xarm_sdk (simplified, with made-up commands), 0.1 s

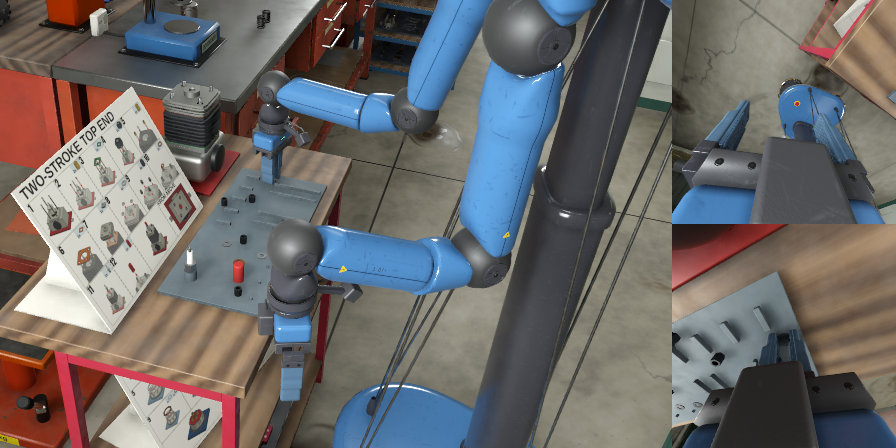R 448 -365 820, 0 0 -100, -41 -91 0, 18. L 347 347 940, 0 0 -100, 17 -99 0, 94. Base. Camera 309 1145 1775, -1 -81 -58, -100 -4 8
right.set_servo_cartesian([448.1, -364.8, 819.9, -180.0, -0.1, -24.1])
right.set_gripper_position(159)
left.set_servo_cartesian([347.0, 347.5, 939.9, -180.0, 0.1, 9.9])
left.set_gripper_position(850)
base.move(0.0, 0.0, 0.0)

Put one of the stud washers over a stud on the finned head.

right.set_servo_cartesian([449.3, -364.8, 829.1, -180.1, 0.0, -24.2])
right.set_gripper_position(0)
left.set_servo_cartesian([347.5, 347.0, 940.1, -179.9, 0.1, 9.9])
base.move(0.0, 0.1, 0.0)
